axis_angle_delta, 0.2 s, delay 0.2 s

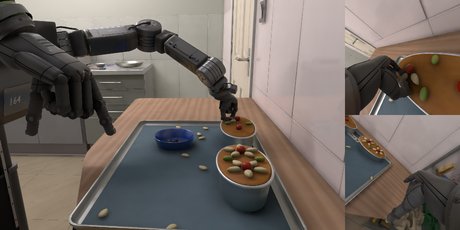R 418 -309 1166, 0 0 -100, 99 13 0, 61, tips 12 -11 103, 13 89 104, 5 36 62, -8 33 55, -18 33 50. L 616 322 988, -1 0 -100, -51 -86 0, 9, tips 15 -23 91, 15 -51 91, 6 -37 58, -8 -34 51, -18 -34 46. Base. Camera 607 -600 1273, -19 94 -28, 98 19 -2

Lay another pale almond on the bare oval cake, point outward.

right position: 0.0 0.0 0.0; gripper: 6.1; thumb: 0.0 0.1 0.0; index: 0.0 -0.1 0.0; middle: 0.0 0.0 0.0; little: 0.0 0.0 0.0
left position: -1.1 0.7 1.3; rotation: 0.03 -0.24 -0.97 1.8; gripper: 1.2; thumb: 0.0 0.1 0.0; index: -0.1 -0.4 0.0; middle: 0.0 0.0 0.2; ring: 0.0 0.0 0.1; little: 0.0 0.0 0.1
base: 0.0 0.0 0.0
